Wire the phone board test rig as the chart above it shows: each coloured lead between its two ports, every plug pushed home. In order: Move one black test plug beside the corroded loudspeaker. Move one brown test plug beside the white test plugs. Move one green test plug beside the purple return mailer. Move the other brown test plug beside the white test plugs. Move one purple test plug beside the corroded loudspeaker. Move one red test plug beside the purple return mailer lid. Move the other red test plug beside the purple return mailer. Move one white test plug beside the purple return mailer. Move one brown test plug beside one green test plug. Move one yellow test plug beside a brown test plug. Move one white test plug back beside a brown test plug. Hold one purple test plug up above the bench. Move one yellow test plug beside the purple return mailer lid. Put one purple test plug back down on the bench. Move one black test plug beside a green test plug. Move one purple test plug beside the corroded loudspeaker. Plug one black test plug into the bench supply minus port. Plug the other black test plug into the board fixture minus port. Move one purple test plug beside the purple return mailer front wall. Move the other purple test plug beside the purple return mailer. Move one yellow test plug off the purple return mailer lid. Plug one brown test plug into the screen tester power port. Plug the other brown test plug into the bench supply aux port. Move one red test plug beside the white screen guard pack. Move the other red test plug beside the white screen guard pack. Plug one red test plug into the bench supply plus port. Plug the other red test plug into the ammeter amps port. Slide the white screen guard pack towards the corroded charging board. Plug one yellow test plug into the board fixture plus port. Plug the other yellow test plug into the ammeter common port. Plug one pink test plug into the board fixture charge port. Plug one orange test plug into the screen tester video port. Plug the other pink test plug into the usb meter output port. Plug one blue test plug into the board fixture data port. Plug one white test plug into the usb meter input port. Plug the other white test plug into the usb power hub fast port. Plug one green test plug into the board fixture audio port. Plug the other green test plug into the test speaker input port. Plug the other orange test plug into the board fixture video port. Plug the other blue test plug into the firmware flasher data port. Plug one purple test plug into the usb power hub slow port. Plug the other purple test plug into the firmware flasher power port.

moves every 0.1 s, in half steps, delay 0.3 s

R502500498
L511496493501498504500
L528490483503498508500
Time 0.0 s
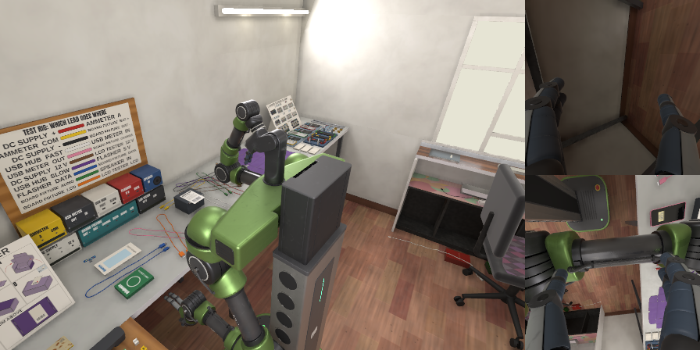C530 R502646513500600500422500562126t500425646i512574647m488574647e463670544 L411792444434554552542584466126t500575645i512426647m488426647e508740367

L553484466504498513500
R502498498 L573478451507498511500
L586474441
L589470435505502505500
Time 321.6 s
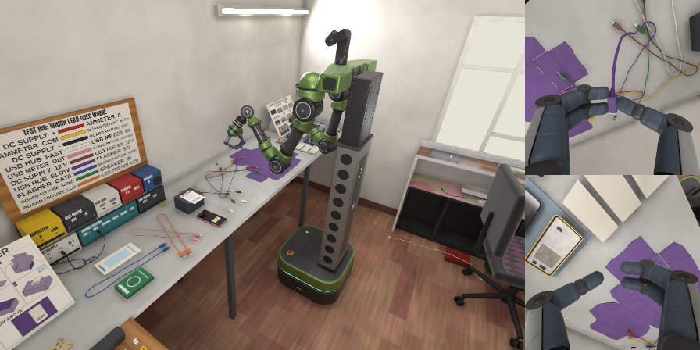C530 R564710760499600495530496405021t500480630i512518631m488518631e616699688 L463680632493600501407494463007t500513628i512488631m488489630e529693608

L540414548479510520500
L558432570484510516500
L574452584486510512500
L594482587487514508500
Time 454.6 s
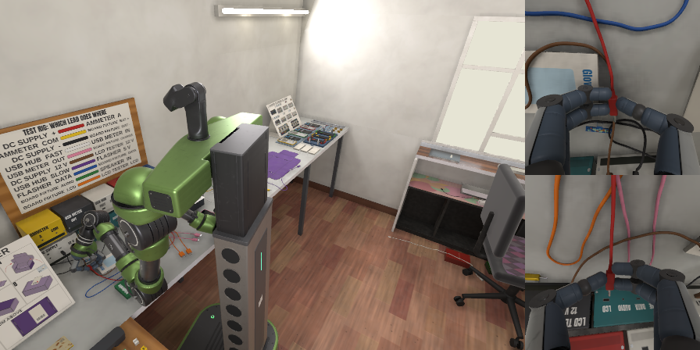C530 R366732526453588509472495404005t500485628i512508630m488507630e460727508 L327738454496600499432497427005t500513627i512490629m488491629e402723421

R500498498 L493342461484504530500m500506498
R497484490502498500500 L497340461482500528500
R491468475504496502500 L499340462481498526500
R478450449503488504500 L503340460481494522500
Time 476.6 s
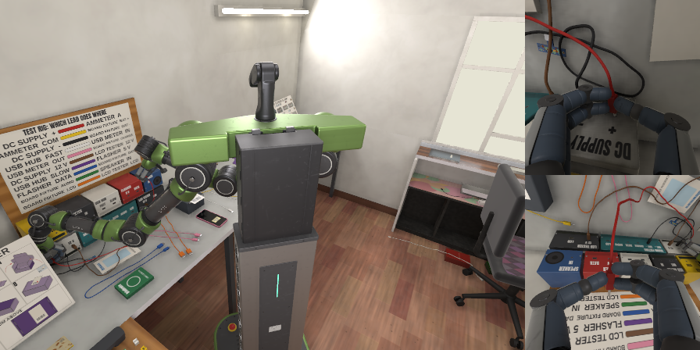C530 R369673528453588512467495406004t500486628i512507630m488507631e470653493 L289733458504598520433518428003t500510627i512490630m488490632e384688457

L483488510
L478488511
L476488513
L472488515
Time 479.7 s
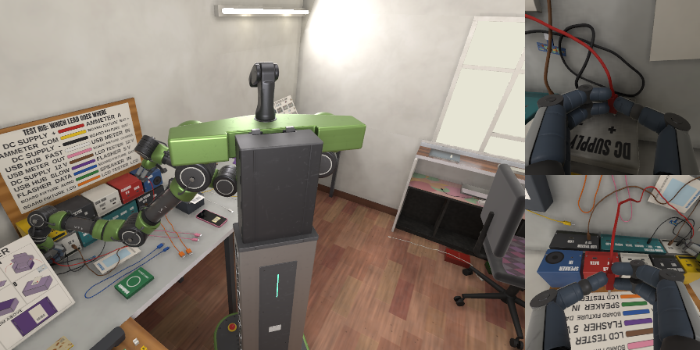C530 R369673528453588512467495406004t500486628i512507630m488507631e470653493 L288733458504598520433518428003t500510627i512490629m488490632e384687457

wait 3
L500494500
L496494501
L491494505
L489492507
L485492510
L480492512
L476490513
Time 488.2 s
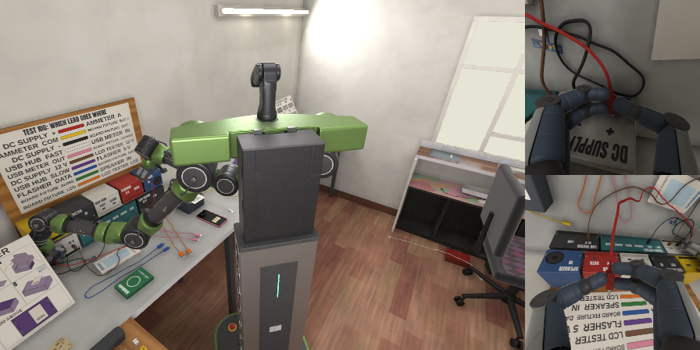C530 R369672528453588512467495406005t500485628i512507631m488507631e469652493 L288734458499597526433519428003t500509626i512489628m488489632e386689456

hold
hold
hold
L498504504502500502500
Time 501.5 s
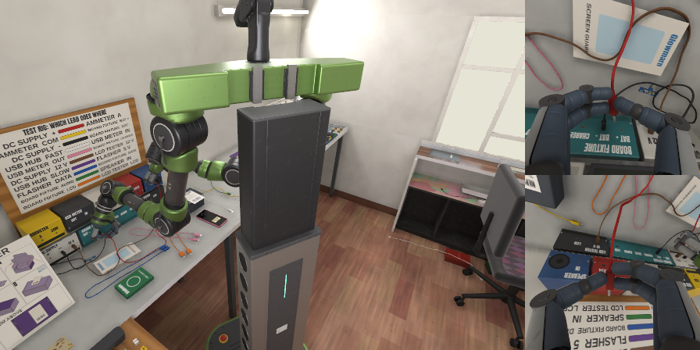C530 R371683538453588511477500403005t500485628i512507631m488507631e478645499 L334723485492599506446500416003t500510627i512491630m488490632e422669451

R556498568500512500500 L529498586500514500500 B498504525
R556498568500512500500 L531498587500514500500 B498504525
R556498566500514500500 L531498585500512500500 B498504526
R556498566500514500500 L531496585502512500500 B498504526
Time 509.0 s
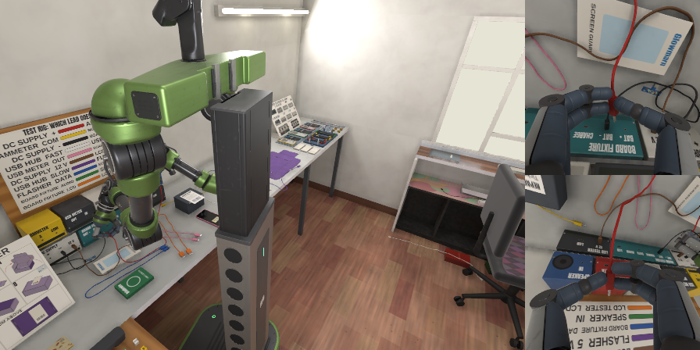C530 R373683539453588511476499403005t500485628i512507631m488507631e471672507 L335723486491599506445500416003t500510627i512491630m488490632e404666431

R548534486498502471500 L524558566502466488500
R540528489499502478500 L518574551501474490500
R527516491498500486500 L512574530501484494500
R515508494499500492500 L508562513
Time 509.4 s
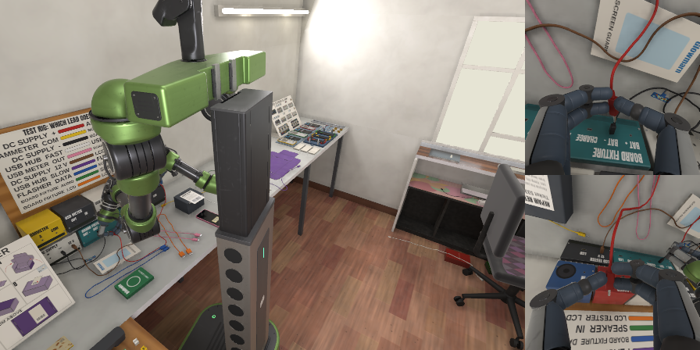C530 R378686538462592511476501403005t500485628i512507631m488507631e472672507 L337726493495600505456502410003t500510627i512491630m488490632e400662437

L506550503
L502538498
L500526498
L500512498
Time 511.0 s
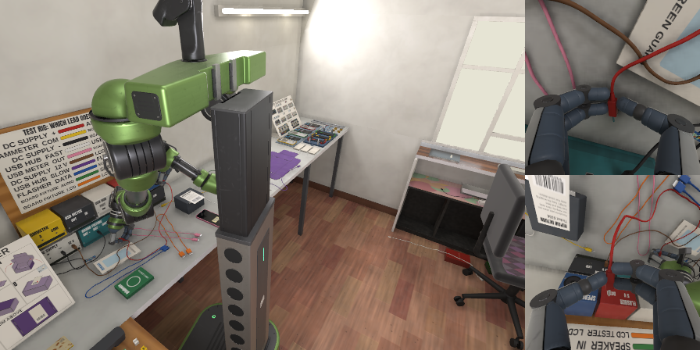C530 R384683540475597507478502402005t500485628i512507631m488507631e469672507 L340743500499600505467504406011t500514627i512486630m488486630e393654449

R571440634500508482500t500507496i500494496m500493496 L496438499t500500501
R581442637500506484500 L488428502502498502500t500498499
R587444638502504486500 L479428505501498504500t500497499
R594444635505500491500t500507497i500494497 L477456507501500506500
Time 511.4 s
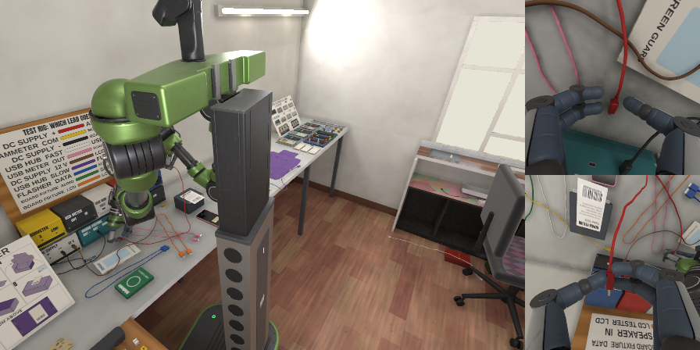C530 R392671558483598507475503403004t500485628i512507631m488507631e459672509 L340739500498600505467504406024t500522630i512481631m488481630e394656447

R596444631507498493500 L479490505501500506500
R597442627509498493500 L488510502
R593444623509498493500
R586446616511498493500
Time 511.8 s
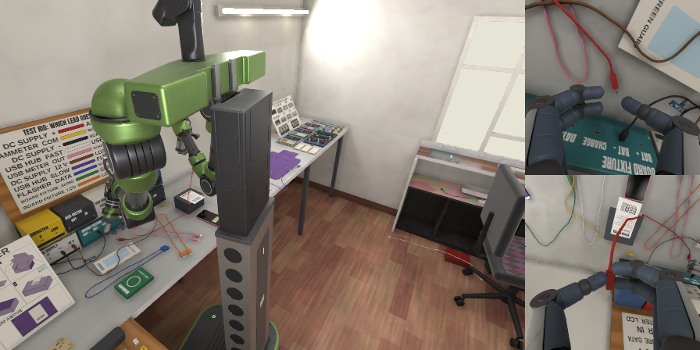C530 R406662580490599508474505404004t500486628i512507630m488507631e451671518 L337730501496600506468504405022t500520630i512481631m488481630e395657446

R577452605511500495500
R563460587509500495500
R548470567
R529480540502500496500t500505498i500495497m500494497
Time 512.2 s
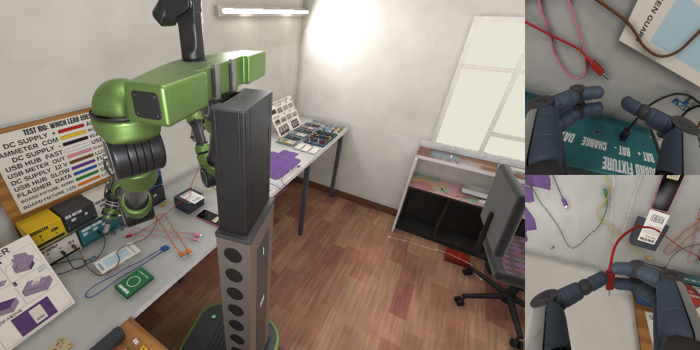C530 R420654601493599512475509404004t500486628i512507631m488507631e448668530 L335731502495600506468504405021t500520629i512481631m488481630e394656447

Rt500504498i500496497m500495497
hold
hold
hold
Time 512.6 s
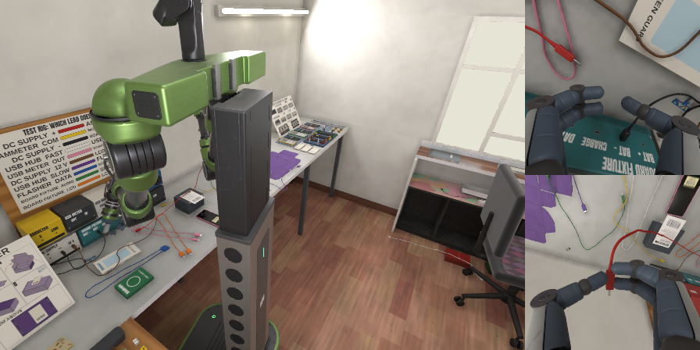C530 R428649612495599514475512404004t500486628i512507631m488507631e448666540 L335731502495600506468504405021t500520629i512481631m488481630e394656447

hold
R501498496
R499498494 L501500496
hold
R499498494
L501498496
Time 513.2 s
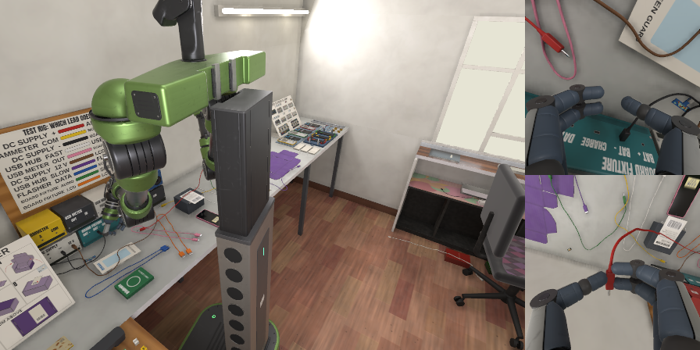C530 R428649612495599514475513404004t500485628i512507630m488507631e448665540 L335731502495600506468504405021t500520629i512481631m488481630e394656447

hold
hold
R489512489500502502500 L498486488
R475526477498506502500 L493476475498500498500
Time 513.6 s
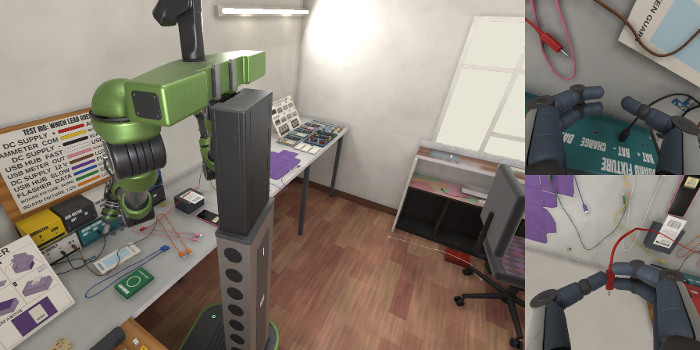C530 R428649611495599514475513404004t500485628i512507630m488507631e448665540 L335731501495600506468504405021t500520629i512481631m488481630e394656447

R453550462498512504500 L485472446496500498500
R432568447496518503500 L476474418495500495500
R417586437495522505500 L471480397493500493500
R406596429495526505500 L469484393493500493500
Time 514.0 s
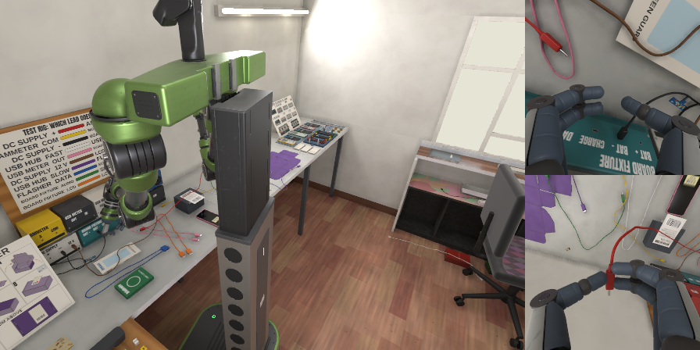C530 R426651610495599514474512404004t500485628i512507630m488507631e448666538 L335730500495600506468504405021t500520629i512481631m488481630e394657445

R403602427495526507500 L473488410493500495500
R401604427495526507500 L483492431495500495500
R403604427495526507500t500505498 L489494460
R401604425495526507500
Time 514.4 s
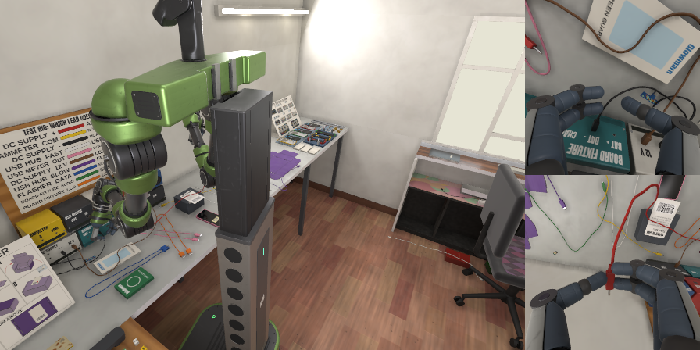C530 R414663601494599512463509407004t500485628i512507630m488507631e448669528 L330726486498600503468502405021t500520629i512481631m488481630e395661438

R401604425495528507500t500506497i500495497m500494496 L499498492
R401602425495528507500t500507497i500494497m500493496
R406598429495526509500t500507496
R416588435497524508500
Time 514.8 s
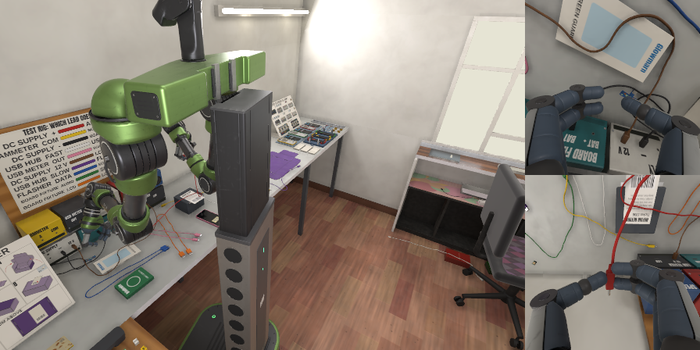C530 R397680590492599510450505414004t500485628i512507630m488507631e449671520 L328725477500600501468501405021t500520629i512481631m488481630e395662434

R432570447497518508500
R451552461497514506500
R471530476
hold
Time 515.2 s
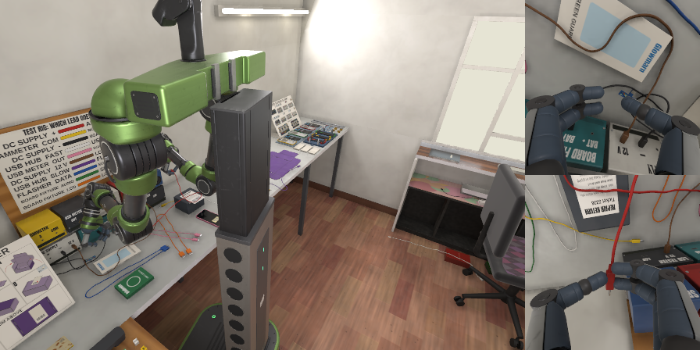C530 R381697578490599509437501422004t500486628i512507630m488507631e446670518 L328725477500600500468500405021t500520629i512481631m488481630e395662434

hold
hold
R502498498
hold
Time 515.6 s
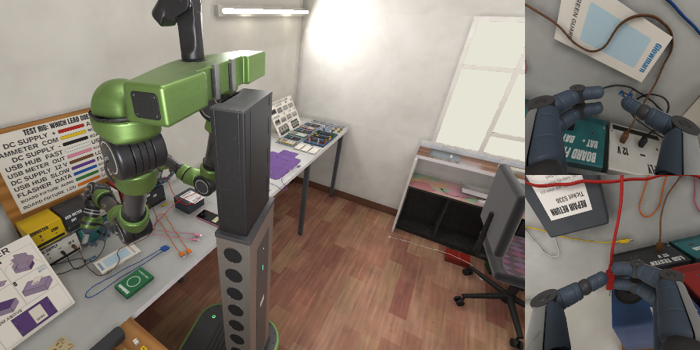C530 R375704574488599509432499426004t500486628i512507630m488507631e444670517 L328725477500600500468500405021t500520629i512481631m488481630e395662434

hold
hold
R502498500
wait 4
R502490498e498492500 L502490498e498490502
R502476498e498478500 L502476498e498476502
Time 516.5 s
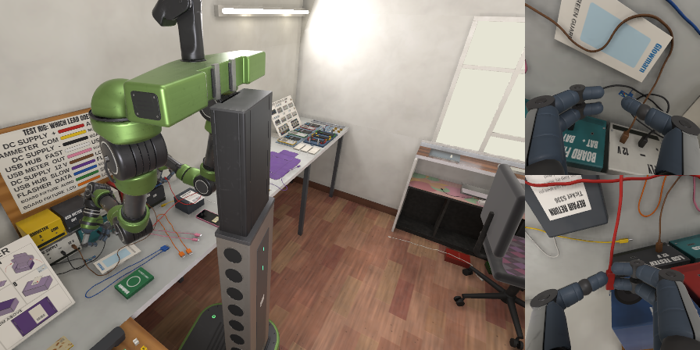C530 R375704574488599509432498426004t500486628i512507630m488507631e444670517 L328725477500600500468500405021t500520629i512481631m488481630e395662434

R502458498e498460502 L502458498e498460502
R502442498e496450501 L502442498e498448502
R502430498e494444501 L502432498e498444502
R500432498e496444501 L500434498e498444502
R500438498e496444501 L500440498e498444502
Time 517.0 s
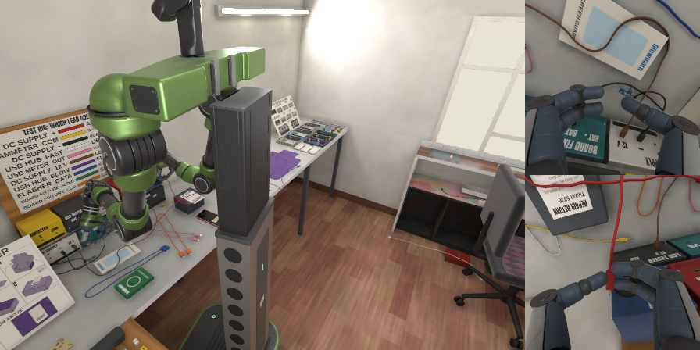C530 R375700574488599509432498426004t500486628i512507630m488507631e444667517 L328721477500600500468500405021t500520629i512481631m488481630e395660434

R500444498e498444502 L500444498e498444502
R500444498e498444500 L500444498e498444502
R502444498e498444500 L502446498e498444502
R502444498e498444500 L502446498e498444502
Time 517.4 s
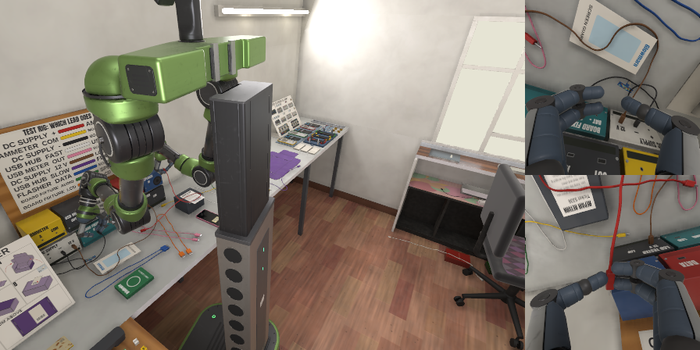C530 R375689574488599509432498426004t500486628i512507630m488507631e444658518 L328711477500600500468500405021t500520629i512481631m488481630e395651433

R502448496e500444500 L502450498e498444502
R502460498e500446498 L502460498e498444504
R500476498 L502474498
hold
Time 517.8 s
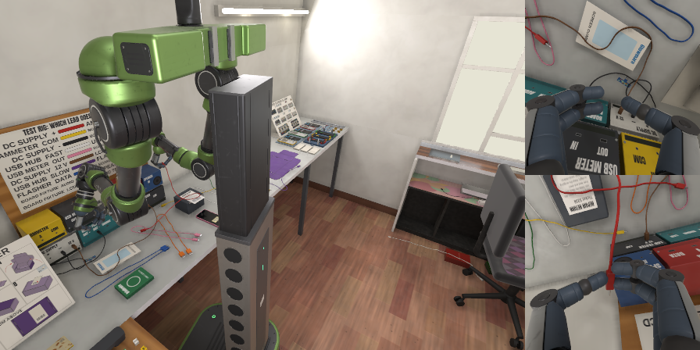C530 R375680574488599509432498426004t500486628i512507630m488507631e444649518 L328702477500600500468500405021t500520629i512481631m488481630e395642433

hold
hold
L500498498
B499500499
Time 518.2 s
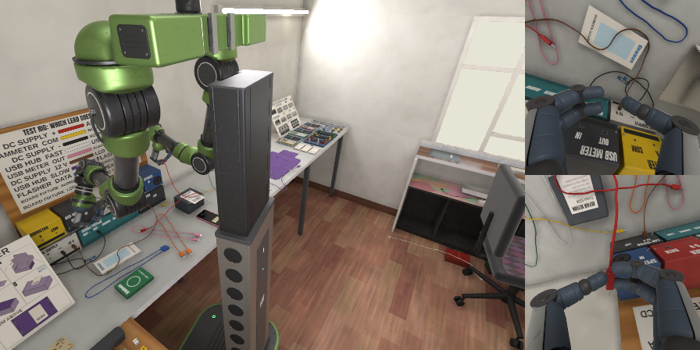C530 R375677574488599509433498426004t500486628i512507630m488507631e444643517 L328698477500600500468500405021t500520629i512481631m488481630e395635434

B495500490
B486499474
R506496497 B477499456
B469500443
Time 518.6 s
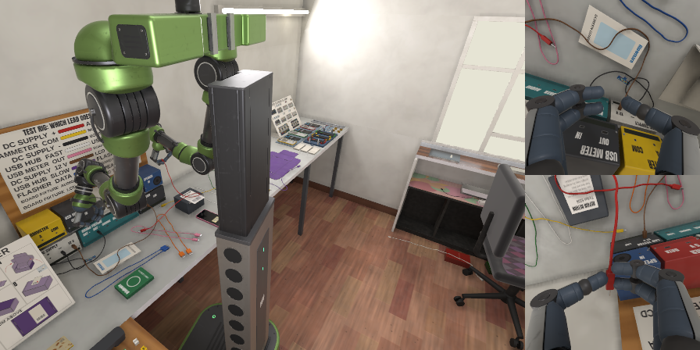C530 R375677574488599509432498426004t500486628i512507630m488507631e444643517 L328698478500600500467500405021t500520629i512481631m488481630e395635434

B466500437
B466500437
B469500443
B476500455
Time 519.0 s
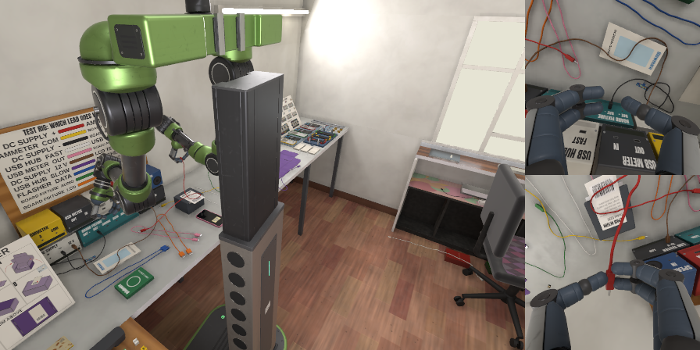C530 R402677581490599510423499436004t500486628i512507630m488507631e460643516 L342698492501600500455500411021t500520629i512481631m488481630e402635438

B486499472
B495500487
R494502501 B500500490
B502499480
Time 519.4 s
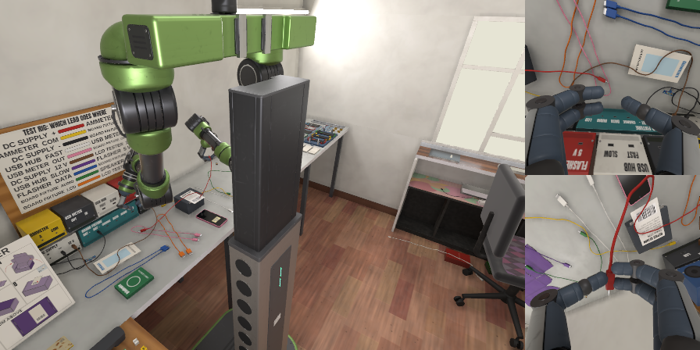C530 R435676584490599512414498449004t500486628i512507630m488507631e483643511 L362698505500600500442500419021t500520629i512481631m488481630e413635444

L502498498 B502497466
B501496455
B501495445
B502494436
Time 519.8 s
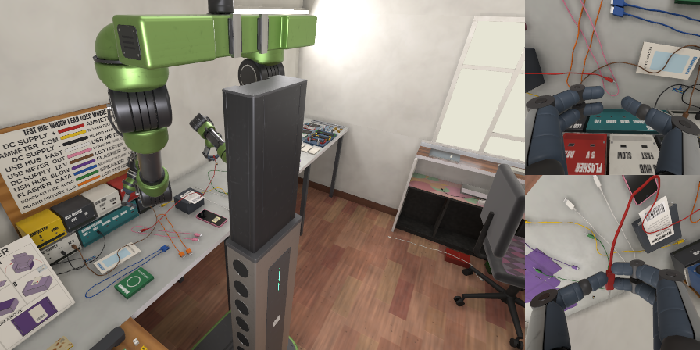C530 R441677587492599512412499453004t500486628i512507630m488507631e487643511 L364699512501600500438501422021t500520629i512481631m488481630e414635447

B502494428
B502494424
B502494421
B502494421
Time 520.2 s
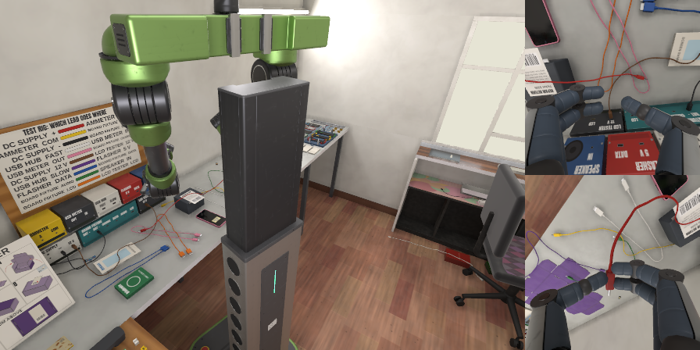C530 R469676594494599514405498469004t500486628i512507630m488507631e499643511 L380698533500600500426500433021t500520629i512481631m488481630e417635459

B502494422
B502494426
B502494432
B502495441
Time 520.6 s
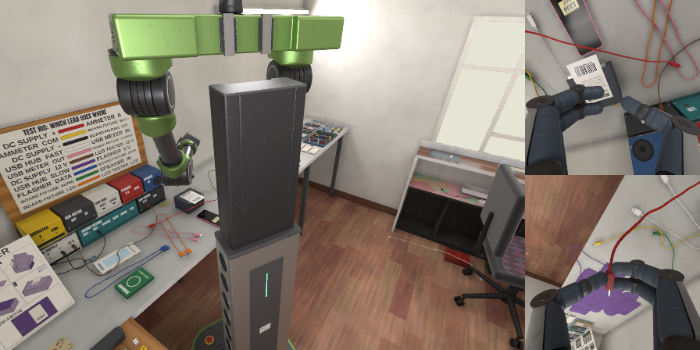C530 R505677596497599514400498491004t500486628i512507631m488507631e516643508 L405698557500600500412500452021t500520629i512481631m488481630e424635477

B502496450
B501497461
B500498473
B500499486
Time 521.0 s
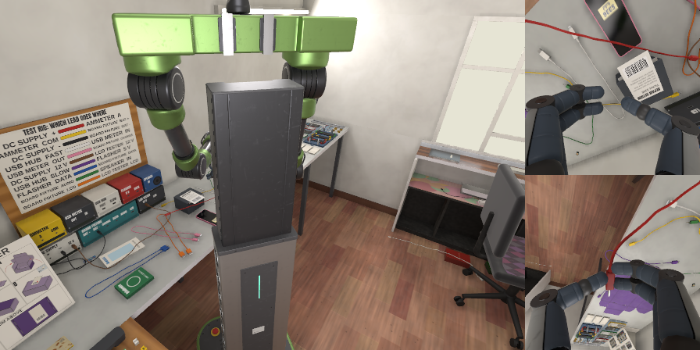C530 R535677592500599515401498510004t500486628i512507631m488507631e530643503 L430698572500600500405500469021t500520629i512481631m488481630e434635490

hold
hold
hold
hold
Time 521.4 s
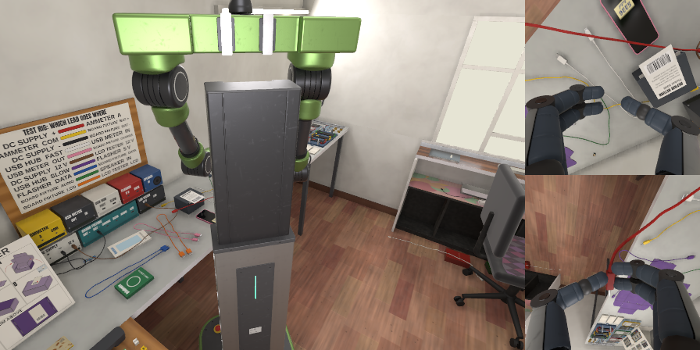C530 R546677588501599515401498517004t500486628i512507631m488507631e536643499 L439698576500600500403500476021t500520629i512481631m488481630e439635495

hold
hold
hold
hold
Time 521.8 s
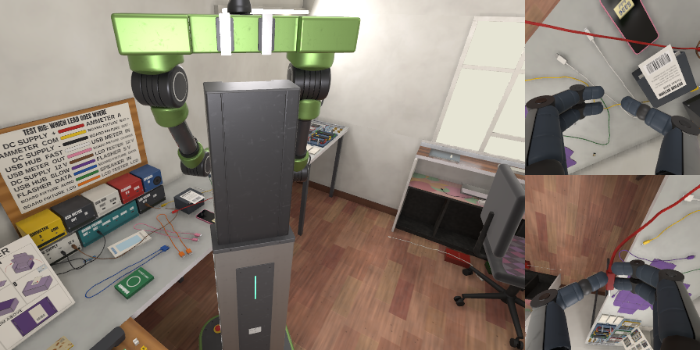C530 R545677588501599515401498517004t500486628i512507631m488507631e536643499 L439698576500600500403500476021t500520629i512481631m488481630e439635495

L483504488502488498500
L465510475506474497500
L439520456506460497500
L415528441504450499500
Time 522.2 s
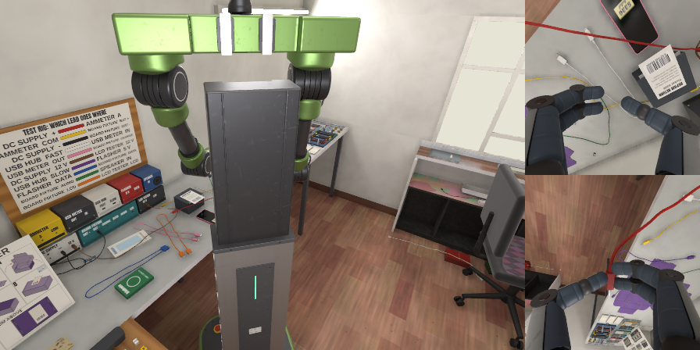C530 R545677588501599515401498517004t500486628i512507631m488507631e536643499 L439698576500600500403500476021t500520629i512481631m488481630e439635495

L395536426504442499500
L378540418504436499500
L370544413506430499500
L366544412508426499500
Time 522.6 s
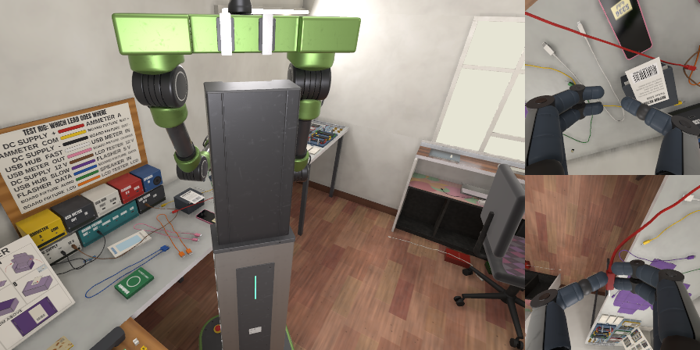C530 R545677588501599515401498517004t500486628i512507631m488507631e536643499 L429701569502600503411503455021t500520629i512481631m488481630e435638490

L366546410508424501500
L366546410506422501500
L369544408504418501500
L369544408502416500500
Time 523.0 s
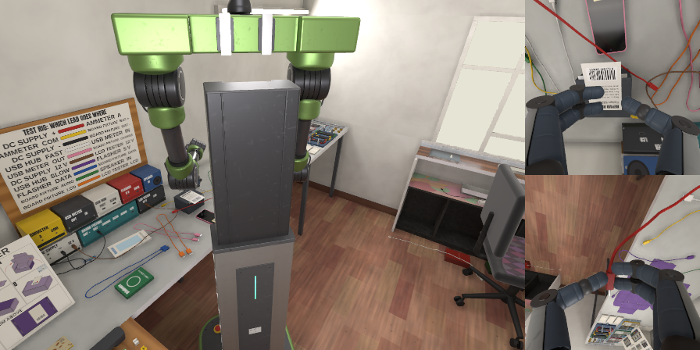C530 R545677588501599515401498517004t500486628i512507631m488507631e536643500 L408709556501600508435506425021t500520629i512481631m488481630e428641480

L371544409500414502500
L373544407498414502500
L375542405496414501500
L379540406494416501500
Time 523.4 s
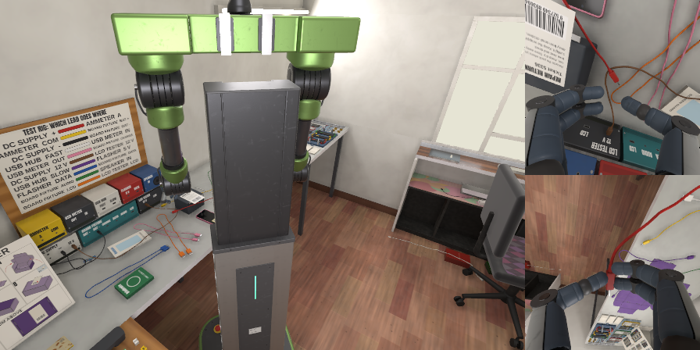C530 R545677588501599515401498517004t500486628i512507631m488507631e536643500 L386716542497599510475509404021t500520629i512481631m488481630e423643474

L388538411494424501500
L401538421494434501500
L425538442496450501500
L449538461498466502500
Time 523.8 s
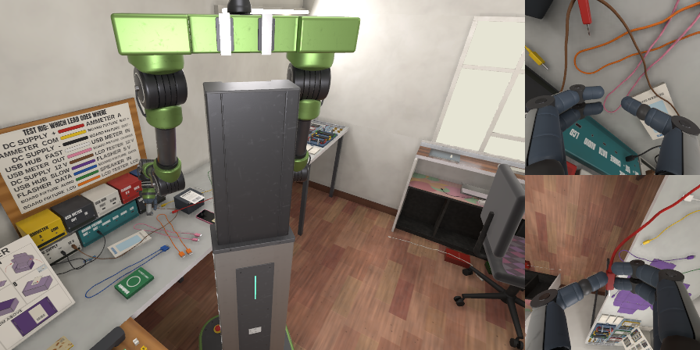C530 R545677588501599515401498517004t500486628i512507631m488507631e536643500 L366723527493600505523506403021t500520629i512481631m488481630e416642474

L473528478498482502500
hold
hold
L500498498500498500500
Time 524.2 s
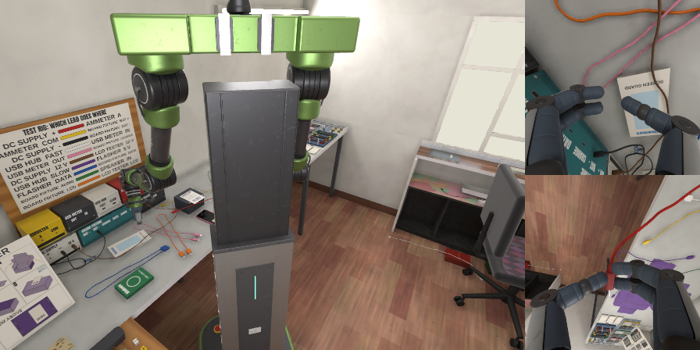C530 R545677588501599515401498517004t500486628i512507631m488507631e536643500 L354729518492600501547504412021t500520629i512481631m488481630e407639476

hold
hold
L502498498
hold
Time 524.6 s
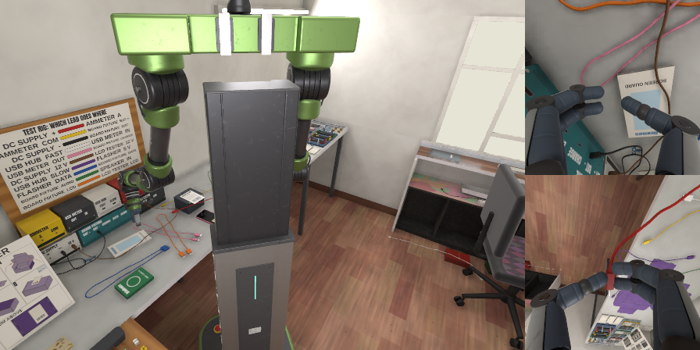C530 R545677588501599515401498517004t500486628i512507631m488507631e536643500 L353731517492600500550504414021t500520629i512481631m488481630e405639477

hold
hold
hold
L504498501
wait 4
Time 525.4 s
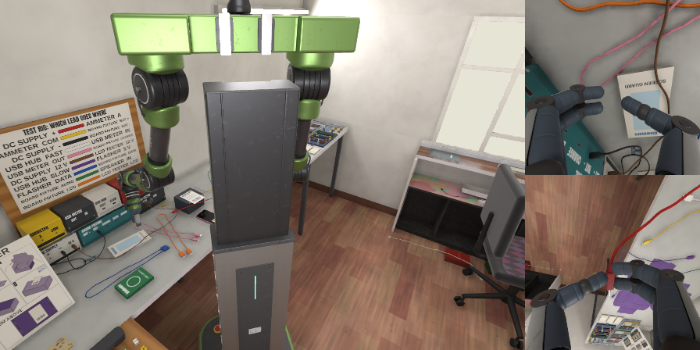C530 R545677588501599515401498517004t500486628i512507631m488507631e536643500 L353731517492600500551504414021t500520629i512481631m488481630e405639477

L502480498505502507500
L502458496510502513500
L502424496517502522500
L505398495524500529500
L507380495530500536500
